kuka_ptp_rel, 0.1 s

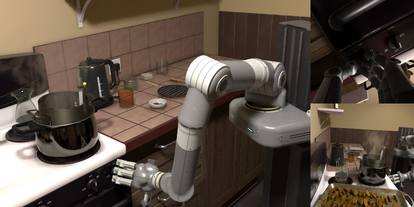R joints -34 69 -14 115 -120 82 102, 588 -96 847, 55 -82 -14, 75 42 51, 6, tips 0 -15 175, 30 14 177, 0 14 177, -30 8 176. Torso joints 784. Base. Camera 776 1063 1575, -26 -89 -37, -96 29 -5

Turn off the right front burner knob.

PTP_REL {A1 -0.13, A2 -0.31, A3 -0.17, A4 -0.33, A5 1.23, A6 -0.87, A7 -4.56}
GRIP(0.0)
